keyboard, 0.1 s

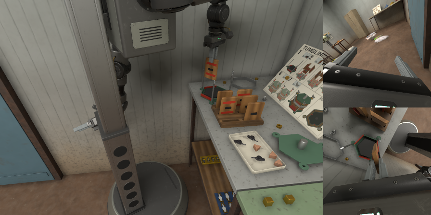R 240 337 889, 0 100 -1, -75 -1 -66, 11. L -506 676 784, -89 14 -43, -25 63 73, 110. Base. Camera 1422, -3 57 82, 100 5 0

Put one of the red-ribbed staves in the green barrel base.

R> a1 f22 w1 e1 x11
